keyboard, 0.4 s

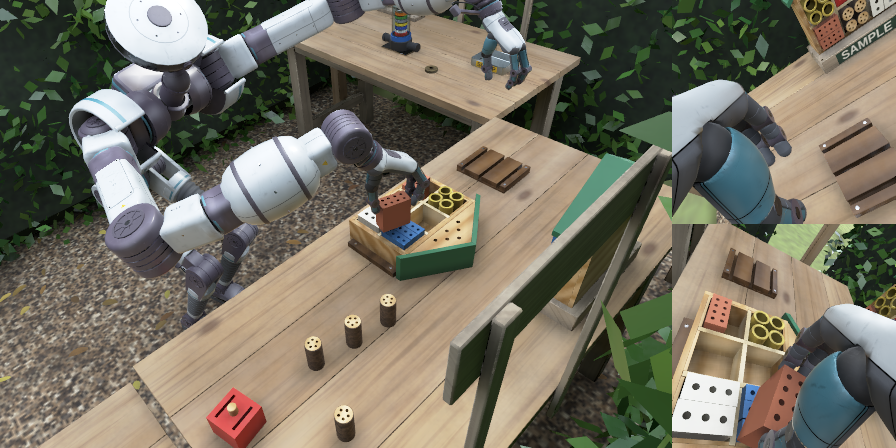R 77 765 899, -1 100 0, 92 1 40, 67, tips 21 14 153, 30 101 155, 6 102 155. L 410 698 1321, 0 100 0, -68 0 73, 51, tips 21 -23 153, 30 -94 155, 6 -93 154. Camera 940, -5 68 73, 100 7 0

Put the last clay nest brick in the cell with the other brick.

R> d51 f1 w80 q12 x15
